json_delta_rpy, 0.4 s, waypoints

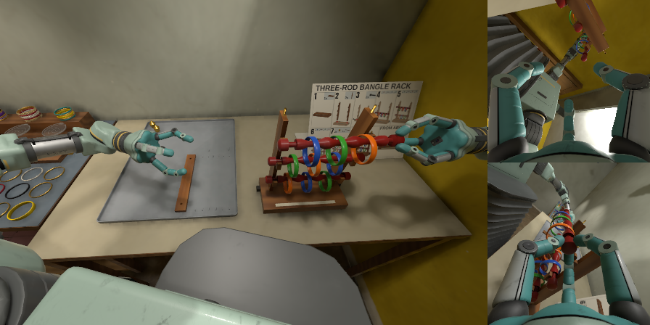R 453 -252 301, -26 96 5, 94 24 25, 19, tips 0 -16 146, 14 8 146, -17 10 146. L 380 246 225, -7 -100 -1, 98 -7 18, 85, tips 0 51 146, 44 -25 147, -43 -25 146. Base. Head 12 48. Camera 102 17 552, 65 14 -75, 21 -98 0

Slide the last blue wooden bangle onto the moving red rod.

{"right": {"position": {"x": 10.4, "y": 3.1, "z": -1.4}, "rotation": {"roll": 0.2, "pitch": 0.0, "yaw": -0.1}, "grip": 0.03, "thumb": {"thumb_x": -3.0, "thumb_y": 21.0, "thumb_z": -12.0}, "index": {"index_x": -28.0, "index_y": -14.0, "index_z": -21.0}, "middle": {"middle_x": 30.0, "middle_y": -17.5, "middle_z": -21.0}}, "left": {"position": {"x": -0.4, "y": 0.1, "z": 0.0}, "rotation": {"roll": 0.0, "pitch": -0.1, "yaw": 0.0}, "thumb": {"thumb_x": 0.0, "thumb_y": 0.2, "thumb_z": 0.0}, "index": {"index_x": -0.4, "index_y": 0.3, "index_z": 0.0}, "middle": {"middle_x": -0.2, "middle_y": -0.3, "middle_z": 0.0}}, "base": {"forward": -0.1, "left": 0.2, "turn_left": 0.0}, "head": {"pan": -0.1, "tilt": 0.0}}
